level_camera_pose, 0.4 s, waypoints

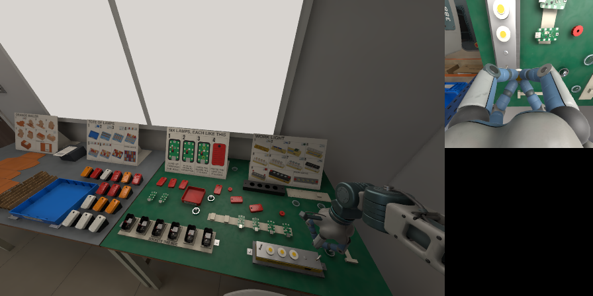R 358 589 255, 1 100 1, 82 -1 57, 12, tips 0 -15 155, 15 0 155, 0 16 155, -16 0 155. Base. Camera 711, 0 57 82, 100 0 0
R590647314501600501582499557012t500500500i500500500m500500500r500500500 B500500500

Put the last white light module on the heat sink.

R580656307500600500582500557000t500513493i480500488m500480488r519500489
